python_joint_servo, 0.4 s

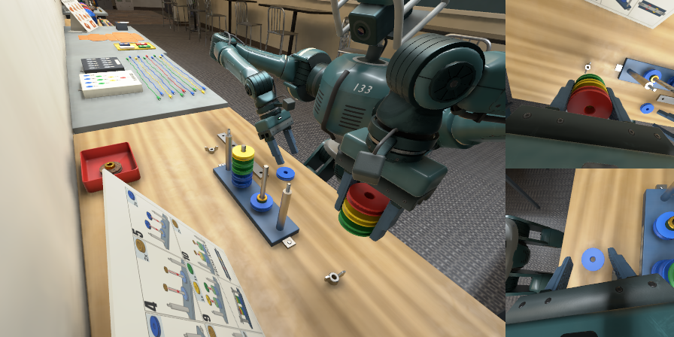R joints 105 36 -100 124 -63 51 -29, 305 14 73, -19 55 -81, 95 32 -1, 66. L joints 143 54 -128 96 -61 95 34, 436 321 185, -1 1 -100, 0 -100 -1, 56. Torso joints 255. Base. Camera 717 428 445, -46 -65 -60, -84 54 7
right.servo_j([1.838, 0.634, -1.738, 2.161, -1.096, 0.887, -0.514])
right.gripper.move(0.066)
left.servo_j([2.491, 0.936, -2.231, 1.677, -1.067, 1.662, 0.589])
left.gripper.move(0.056)
torso.move(0.255)
base.move(0.000, 0.000, 0.000)

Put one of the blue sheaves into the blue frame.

right.servo_j([1.822, 0.611, -1.739, 2.158, -1.107, 0.878, -0.526])
left.servo_j([2.491, 0.936, -2.231, 1.677, -1.067, 1.663, 0.589])
left.gripper.move(0.046)
